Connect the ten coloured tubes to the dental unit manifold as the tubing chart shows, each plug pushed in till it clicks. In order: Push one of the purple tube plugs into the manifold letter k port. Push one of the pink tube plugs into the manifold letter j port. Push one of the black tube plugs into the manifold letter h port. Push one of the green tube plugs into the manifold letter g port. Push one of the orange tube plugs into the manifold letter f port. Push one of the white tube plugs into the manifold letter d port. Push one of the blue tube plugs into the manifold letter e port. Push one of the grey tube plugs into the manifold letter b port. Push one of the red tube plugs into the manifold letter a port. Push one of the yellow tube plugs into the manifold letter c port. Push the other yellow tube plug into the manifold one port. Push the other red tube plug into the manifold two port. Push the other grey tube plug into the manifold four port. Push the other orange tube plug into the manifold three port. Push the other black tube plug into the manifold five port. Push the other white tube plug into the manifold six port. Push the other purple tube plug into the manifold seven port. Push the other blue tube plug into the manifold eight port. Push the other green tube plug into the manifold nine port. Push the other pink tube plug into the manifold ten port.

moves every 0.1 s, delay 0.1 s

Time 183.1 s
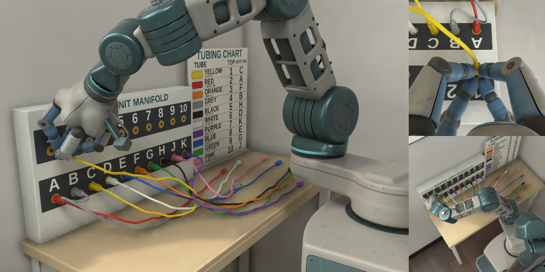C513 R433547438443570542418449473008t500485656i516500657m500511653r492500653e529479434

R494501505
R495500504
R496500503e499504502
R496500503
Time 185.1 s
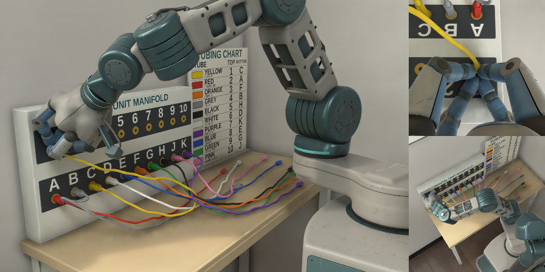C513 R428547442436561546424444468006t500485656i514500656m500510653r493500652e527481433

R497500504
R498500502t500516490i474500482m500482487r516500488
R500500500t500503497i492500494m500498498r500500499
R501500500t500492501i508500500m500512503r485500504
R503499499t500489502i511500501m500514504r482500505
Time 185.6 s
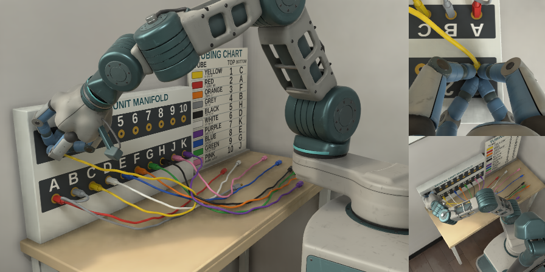C513 R428547442435560547424443468009t500484655i515500656m500512653r491500653e527481433

R505499498t500489503i512500502
R509496496i510500502m500511504r489500503
R515492498t500499500i503500501m500508503r492500502
R530488510500501500500t500501500i499500500m500503501r497500501
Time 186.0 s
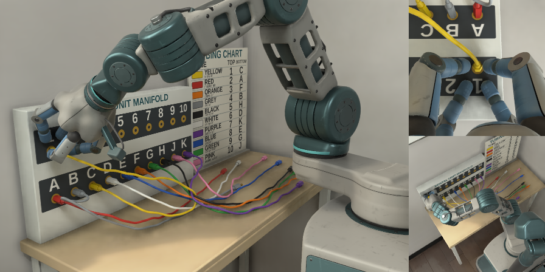C513 R431546441435560547425443468033t500473658i527500657m500525657r475500657e530480433

R542487524500504500500m500499500r501500500
R548490539499508500500
R548494548498513500500
R546498553498517500500
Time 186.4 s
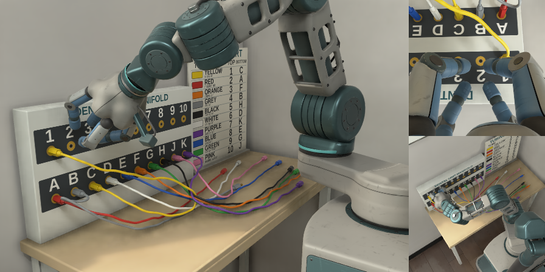C513 R451541455439560553422442477033t500474658i526500657m500526658r475500657e544474443

R544501555498519500500
R542504556498520499500
R541506557497521499500
R540508558497521499500
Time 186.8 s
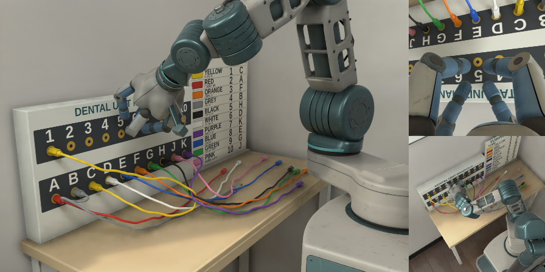C513 R467542475453561564419441497032t500474658i526500657m500526658r475500657e553472450

R539510558498520499500
R538512558498520499500e509503512
R537514557497520499500e506506512
R536517557497520499500e501506513
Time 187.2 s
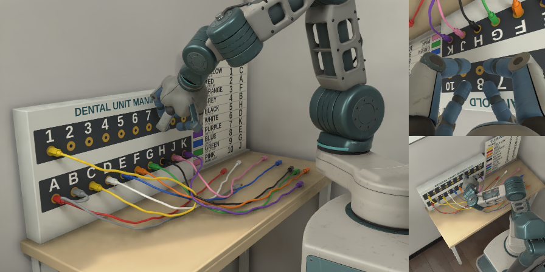C513 R484546500474564572422442523032t500474658i526500657m500526658r475500657e557473456

R534521557497520499500e495506515
R533525556498519499500
R533528555498519499500
R530534551497519498500
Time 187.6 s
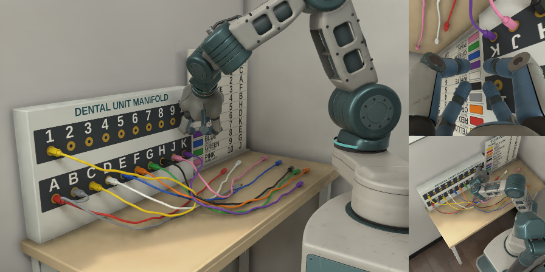C513 R501558526499568574433445549032t500474658i526500657m500526658r475500657e553476463

R526541547497519498500
R521547538497518499500
R515548527498516499500
R507538514498511499500
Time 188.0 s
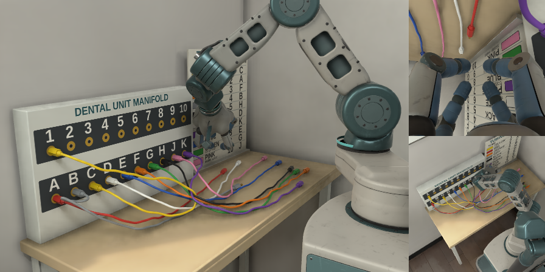C513 R511574542518570569446449567032t500474658i526500657m500526658r475500657e540486473

R501526505499507499500
R500512500
R500504499
hold
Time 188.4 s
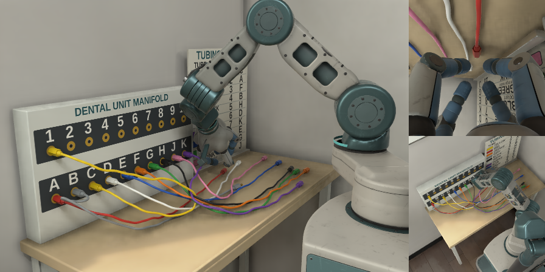C513 R512583544525571566451450572032t500474658i526500657m500526658r475500657e535490475

hold
R499500500
hold
hold
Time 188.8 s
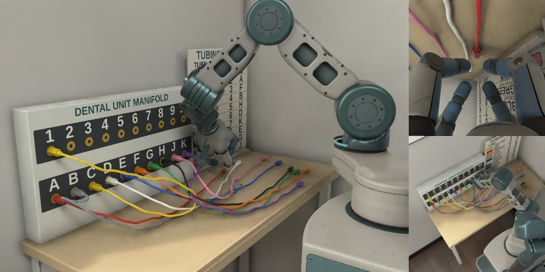C513 R512583544525571566451450572032t500474658i526500657m500526658r475500657e535490475

hold
hold
R501509504
R502517508
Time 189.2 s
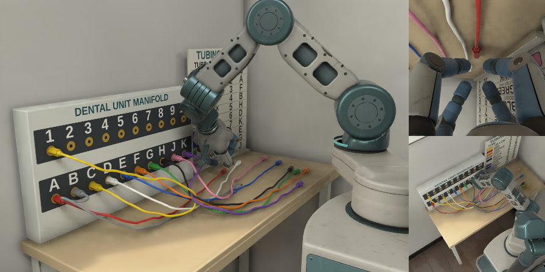C513 R512583544525571566451450572032t500474658i526500657m500526658r475500657e535491476

R502518508
R502514505500500501500t500505500i495500500m500495500r505500500
R501509503
R501506502t500506500i495500500m500494500r505500500
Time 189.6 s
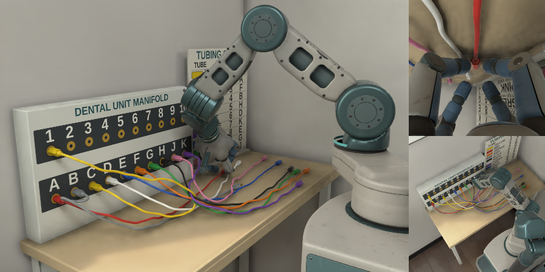C513 R513590547525571566452450572028t500477658i524500657m500523658r477500657e533494478

R500503501t500504500i495500500m500495500r505500500
R500503500t500505498i492500497m500492497r508500497
R500503501t500514493i479500489m500479489r521500489
R500503501t500519489i471500482m500472482r527500483
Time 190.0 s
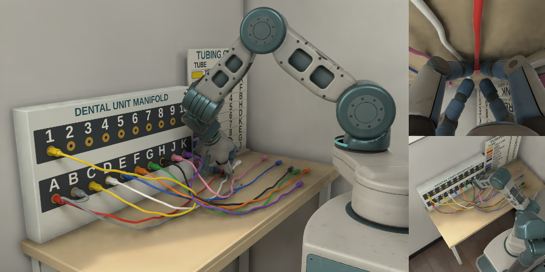C513 R513592547524571566452450572014t500483657i519500657m500515656r485500656e533495478

Rt500515492i476500486m500482489r518500489
R500501500t500516491i474500484m500482488r517500489
R500498500t500520488i469500479m500476483r523500484
R500495500i468500478m500476482r524500483
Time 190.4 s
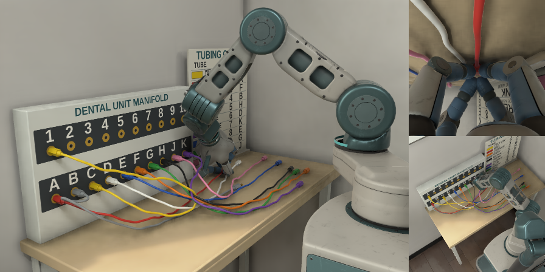C513 R513592547524571566452450572005t500485655i517500656m500509653r491500653e533495478

R500492501t500520488i467500478m500476482
R500490500
R500488500
R500489500
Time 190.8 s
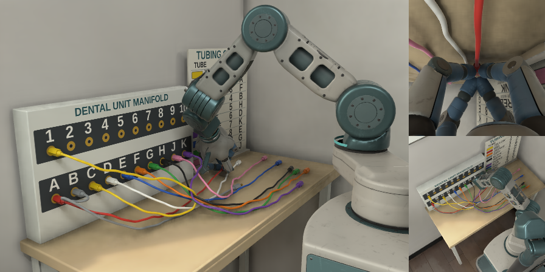C513 R513588547524571566452450572004t500486655i516500656m500509653r491500653e534492478

R500493500
hold
hold
hold
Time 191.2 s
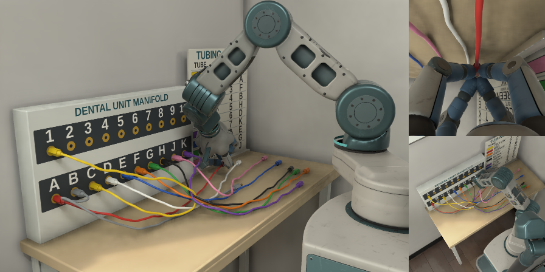C513 R513586547524571566452450572004t500486655i516500656m500509653r491500653e535491477

R501496498
R502490495
R504481490
R505473484500499500500
R503464475500496500500
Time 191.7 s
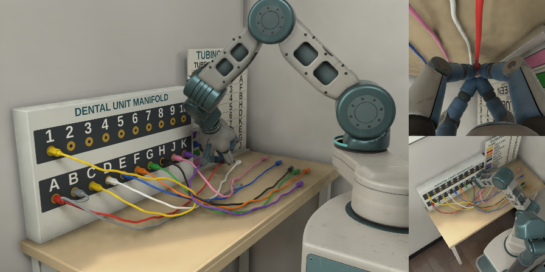C513 R514580544524571566451450572004t500486655i516500656m500509653r491500653e539486474

R501459467500493499500
R497457459500489499500e536477475
R493459454500485500500
R489462451500483500500
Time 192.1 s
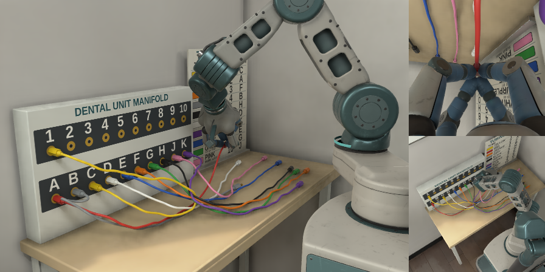C513 R513561527512571569440449562004t500486655i516500656m500509653r491500653e554476464

R483467449500481499500
R478472447500480499500
R475475447500479499500
R472479447500479499500
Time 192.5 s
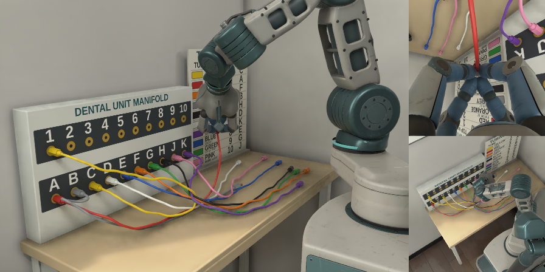C513 R505550508495571571427449545004t500486655i516500656m500509653r491500653e565471458

R469482447500479500500
R467485447500479500500
R466488448500479500500
R463491449500479499500
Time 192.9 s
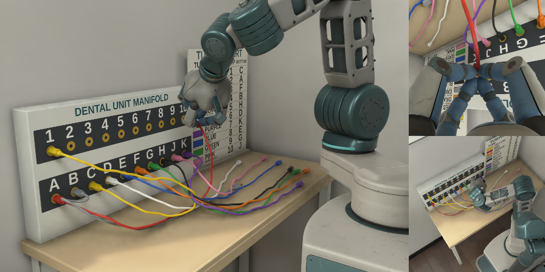C513 R492543486474571566416450521004t500486655i516500656m500509653r491500653e564469456

R461493451500479500500
R459496453499479500500
R457499454499480500500
R455502457500481500500
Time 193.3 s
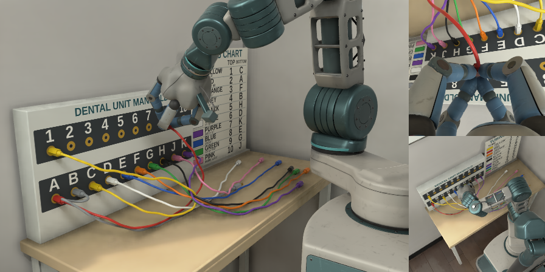C513 R472540463454571553414450492004t500486655i516500656m500509653r491500653e557470451

R452504460500483501500
R451507466500486501500
R452510473499490500500
R457512484499494500500e472513486
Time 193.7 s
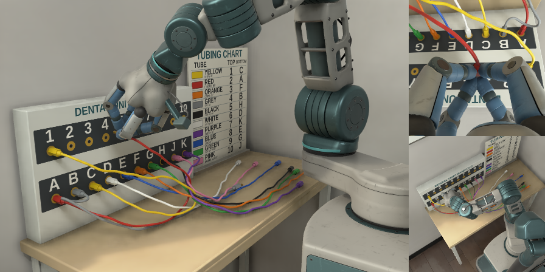C513 R454542449445571544417451476004t500486655i516500656m500509653r491500653e545473444

R465512493500497501500
R477509501
R486506502
R494503502
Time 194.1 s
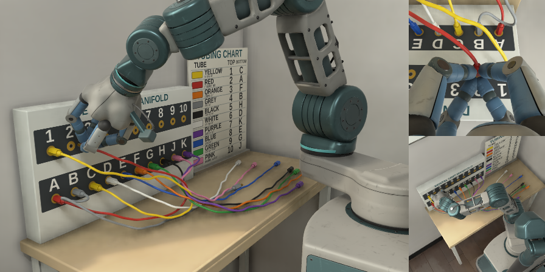C513 R441547446444571542417451473004t500486655i516500656m500509653r491500653e536477440

hold
hold
hold
R499500501
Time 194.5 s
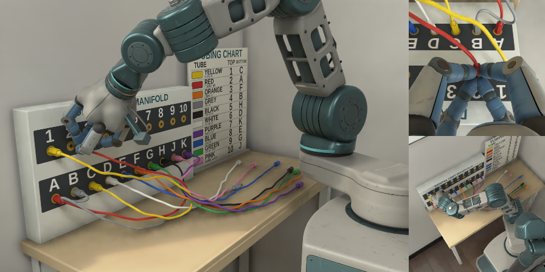C513 R440547447443571542418450473004t500486655i516500656m500509653r491500653e536477441

R497500503
R496501506
R496501506
R496500505
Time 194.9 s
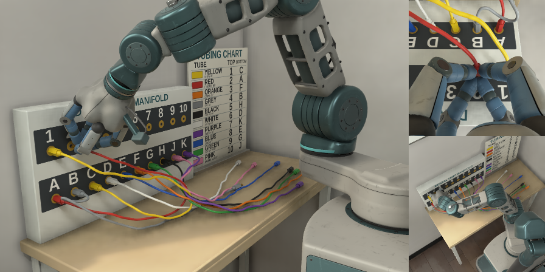C513 R439548449443571542418450473004t500486655i516500656m500509653r491500653e536477441

R496500503
R495500503
R495499503
R495498503
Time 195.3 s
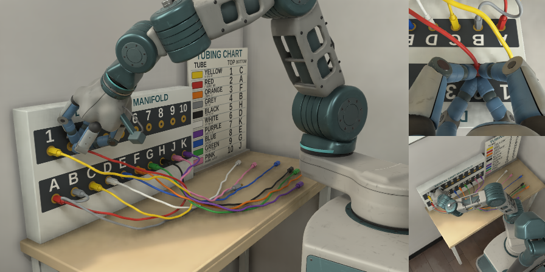C513 R437548450443571542418450472004t500486655i516500656m500509653r491500653e534478441

R493498505
R492498506
R491498507
R490498509501500502500
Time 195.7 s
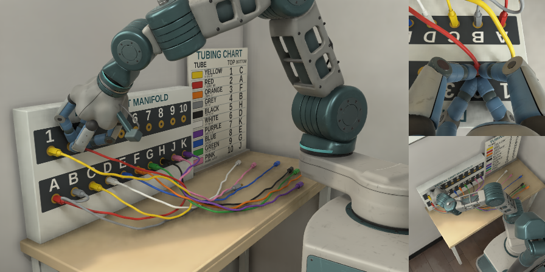C513 R435547451444571541417451472004t500486655i516500656m500509653r491500653e533478442

R492500508505501509500
R495501506509501514500
R497500504507500512500
R496499505503500506500
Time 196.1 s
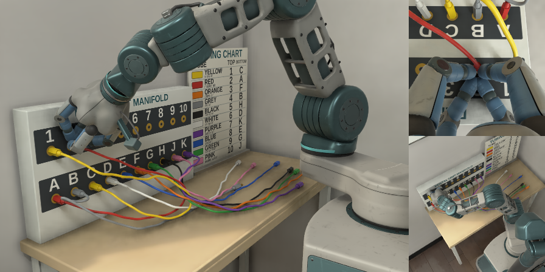C513 R434547451436561547424444468004t500485655i515500656m500509653r491500653e534479440

R495499506
hold
hold
R497499503t500518489i473500481m500479484r520500485
R498499501t500507495i486500491m500493494r507500495
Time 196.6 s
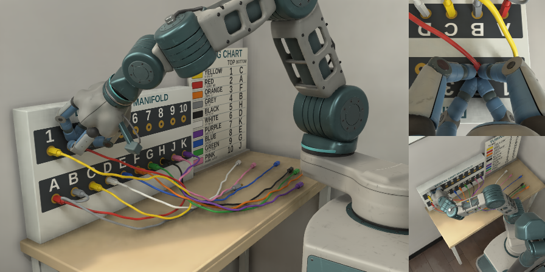C513 R434547451435560547424443468004t500485655i515500656m500509653r491500653e534479439

R500500500t500494501i504500500m500510503r490500503
R501500499t500489502i510500502m500516505r484500505
R503500498t500489503i511500502
R504499498t500491502i510500502m500514504r487500504
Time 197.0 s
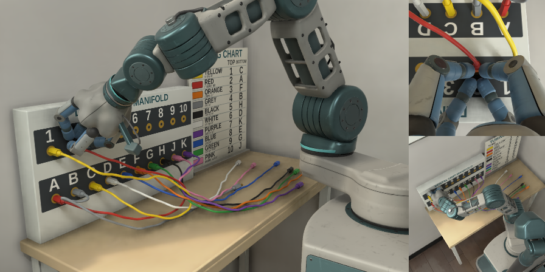C513 R435547451435559547425442468019t500478656i521500656m500516655r484500655e534479439

R509495498t500497501i504500501m500512503r489500503
R517491499t500504500i496500500m500503502r497500502
R532488507500502500500t500507498i490500497m500491497r509500497
R546487518500505500500t500514493i479500490m500476489r524500489
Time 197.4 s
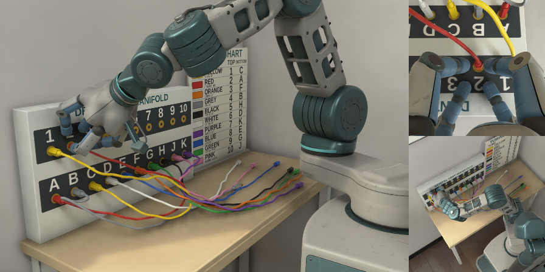C513 R440544450434559547425442468032t500475658i524500657m500526658r474500658e541476441

R554490531499510500500t500503499i496500498m500495498r505500498
R556494541498516500500t500507497i490500495m500490495r510500495
R554500547498520500500t500495502i505500503m500505503r495500503
R553503549498522500500t500503499i493500498m500493498r507500498
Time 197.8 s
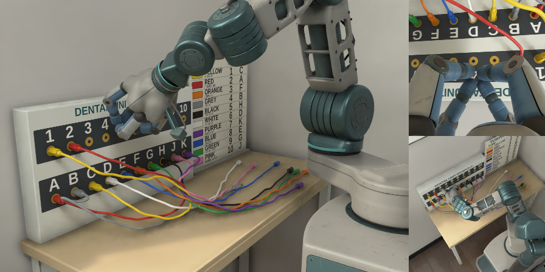C513 R463541464442559556421441482009t500484654i512500652m500512652r488500652e555471449

R551506551497523499500t500496502i505500503m500504503r495500503
R550509552497523499500t500503499i496500498m500496498r504500498
R548512553497524499500t500495503i509500504m500509504r490500504
R547515553497523499500
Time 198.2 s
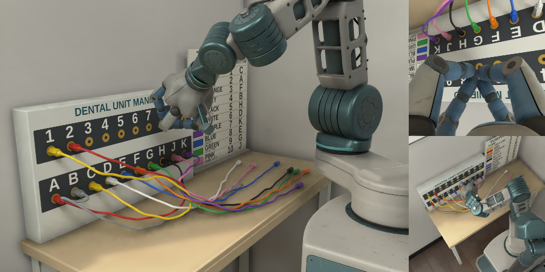C513 R485544485462562569420441509011t500483654i513500653m500513654r488500653e562470454

R545519552497523499500i508500504
R544522552497523499500e504504507
R542526551497522498500e498507507
R541531550497522498500
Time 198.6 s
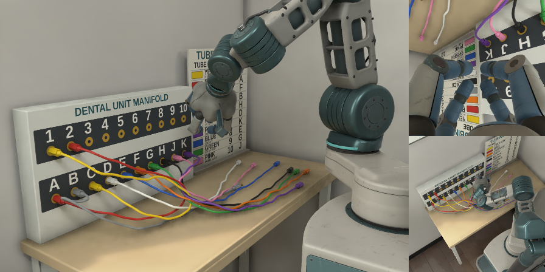C513 R504552507488565575427443538023t500479657i521500657m500521657r479500657e564472458

R536539547496522499500
R531545542496522499500
R525550532497520498500
R517551522497518498500
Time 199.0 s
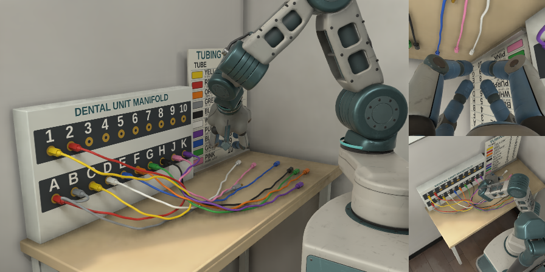C513 R521572527516569570444447564024t500479657i521500657m500521657r479500657e552478464

R508541512497513499500
R503527505498508500500
R501512500
R499504499
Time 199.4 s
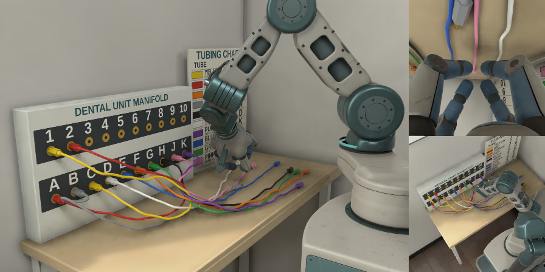C513 R524585531526571566453450573024t500479657i521500657m500521657r479500657e542485469

hold
R500500500500500500500
hold
R500504500
R499511500
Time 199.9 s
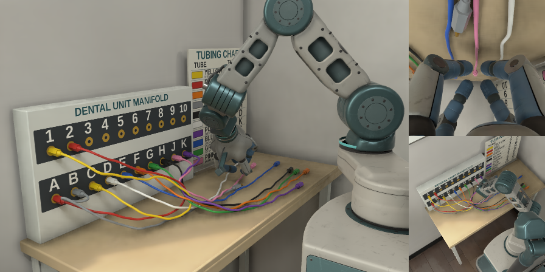C513 R524585530526571566453450573024t500479657i521500657m500521657r479500657e542486469

R499515500500500499500t500505500i495500500m500495500r504500500
R500515500
R501511500t500505500i495500500m500495500r504500500
R500507500t500504500i496500500m500496500r504500500e499507501
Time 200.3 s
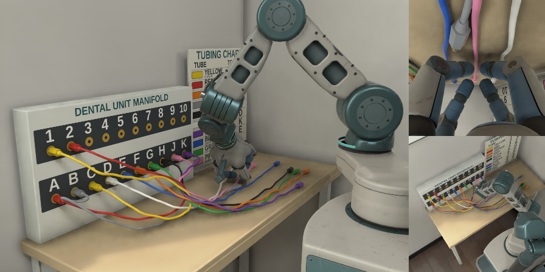C513 R524591530527571566453450573016t500483657i517500658m500517657r482500657e538489469

R500504500t500501500i499500500m500499500r502500500
Rt500505497i491500496m500491496r509500496
Rt500512494i481500490m500480489r519500490
Rt500513493i479500488m500478487r520500488
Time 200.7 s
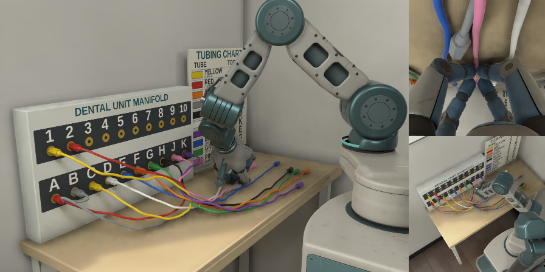C513 R524593530527571566453450573005t500487656i512500656m500512656r488500656e538490469

R499499501t500508496i486500492m500487492r511500493
R498498502500499500500m500488493
R495498503500498500500
R492498506500496500500r511500494
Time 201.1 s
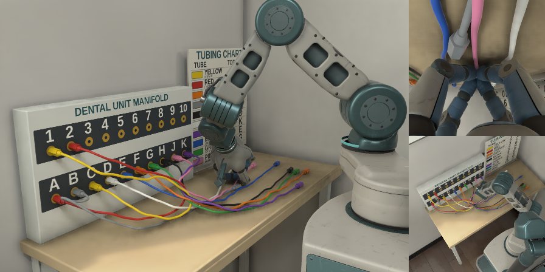C513 R523592531526571566452450572003t500488656i511500656m500510655r490500654e538490469

R490499508500495500500
R490499509500495500500
R492499508500495500500
R494500506
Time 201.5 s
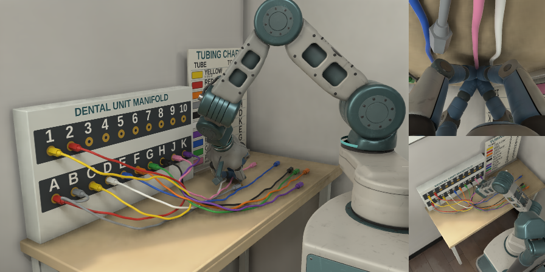C513 R519592534522571567447450569003t500488656i511500656m500510655r490500655e538490471

R497500503500498501500t500506497i489500494m500490494r509500495
Rt500498499i499500498m500500498r499500499
Rt500489501i510500501m500511501r489500502
Rt500487502i514500502m500515502r486500503
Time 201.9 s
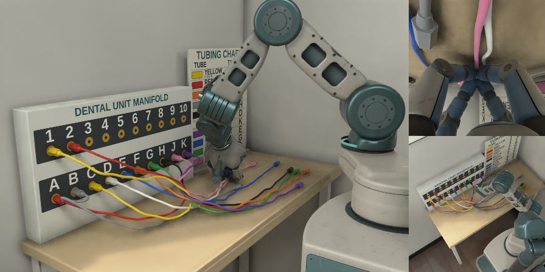C513 R518592536519571568446450568006t500487655i512500656m500512655r488500655e538490471

Rt500489502i513500502
Rt500493501i511500502r493500501
Rt500495501i510500502
Ri510500503
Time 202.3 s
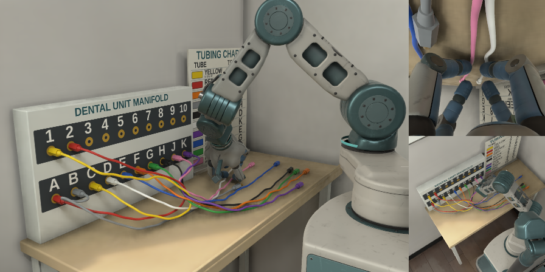C513 R518591536519571568446450568030t500476657i520500655m500525657r475500657e538490471

Ri511500503
R500500499t500496502i511500504
R500497499i512500504
R499492500i511500504
